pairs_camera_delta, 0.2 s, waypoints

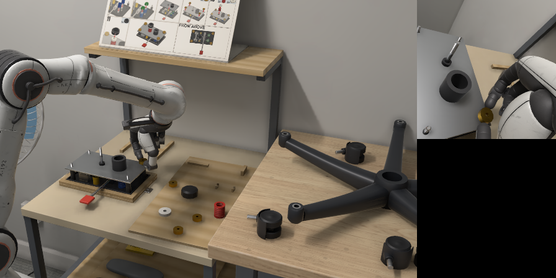R -191 74 1507, -3 88 47, -47 -43 77, 15, tips 24 40 154, 26 89 157, 9 63 98, -14 58 88, -31 57 79. Base. Camera 785, 1 -90 -44

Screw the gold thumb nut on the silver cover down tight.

position x=+0 y=+0 z=+0 rotation rx=+0.0 ry=+0.0 rz=+0.0 grip=-3 thumb thumb_x=-12 thumb_y=+3 thumb_z=+0 index index_x=+12 index_y=-3 index_z=+0 middle middle_x=+0 middle_y=+0 middle_z=+0 ring ring_x=+0 ring_y=+0 ring_z=+0 little little_x=+0 little_y=+0 little_z=+0 | base forward=+0 left=+0 turn_left=+0.0
